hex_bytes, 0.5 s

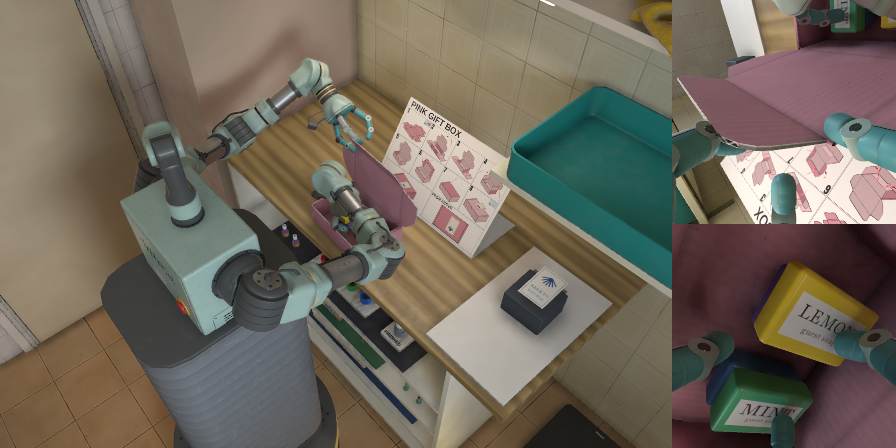R -3 1337 1178, 28 93 22, 74 -36 57, 76, tips 0 -46 146, 40 22 146, -41 22 146. L 17 1143 1294, 55 55 -63, -57 80 20, 48, tips 0 38 145, 24 -20 143, -22 -13 142. Base. Camera 2191, -4 76 65, 100 5 0

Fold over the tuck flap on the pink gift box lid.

8008008008008008009218007F680F8008008008138068088618208585E87A1A1A7C18008928208C476582D736788824800800800
